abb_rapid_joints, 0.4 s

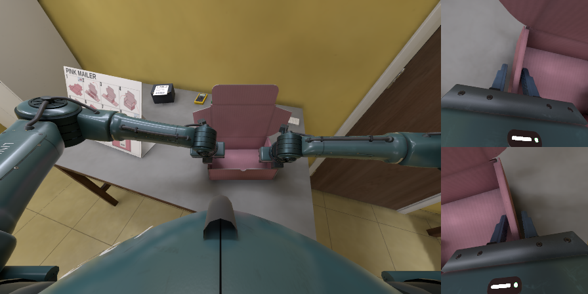R joints 80 48 -106 117 44 -70 84, 467 -195 866, 46 -6 -88, -5 -100 5, 30. L joints 84 22 -106 107 50 -74 94, 475 41 882, 46 -1 -89, -1 -100 0, 30. Torso joints 413. Base. Head 0 48. Camera 109 0 1340, 67 0 -74, 0 -100 0
T_ROB_R: MoveAbsJ [80.1,48.4,-105.8,117.2,43.5,-70.1,83.9], vmax, fine, tool0;
T_ROB_R: g_MoveTo 29.6;
T_ROB_L: MoveAbsJ [84.2,22.1,-106.3,106.5,50.4,-74.0,94.1], vmax, fine, tool0;
T_ROB_L: g_MoveTo 30.0;
Set_torso [413.3];
Set_base [0.0,0.0,0.0];
Set_head [0.0,47.9];

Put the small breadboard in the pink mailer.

T_ROB_R: MoveAbsJ [80.3,49.6,-104.7,118.2,44.4,-68.6,83.8], vmax, fine, tool0;
T_ROB_L: MoveAbsJ [84.2,22.1,-106.4,106.5,50.3,-73.8,94.1], vmax, fine, tool0;
